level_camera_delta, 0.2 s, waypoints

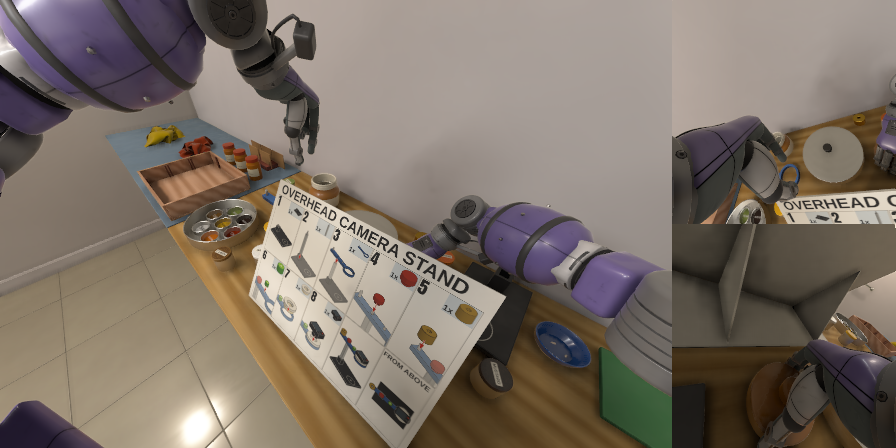R 183 480 344, 1 100 0, -100 1 -5, 96, tips 15 -11 123, 21 104 125, 4 103 125, -13 99 122. L -56 162 398, 0 100 0, -34 0 -94, 19, tips 15 -23 125, 15 -71 126, 7 -43 74, -10 -40 66. Base. Head 20 40. Camera 1298, 0 64 77, 100 0 0

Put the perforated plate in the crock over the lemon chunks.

R500484500500500500489t501553501i499472504m500479500r501493501 L500500500t500500500i500500500m500500500r500500500 B500500500
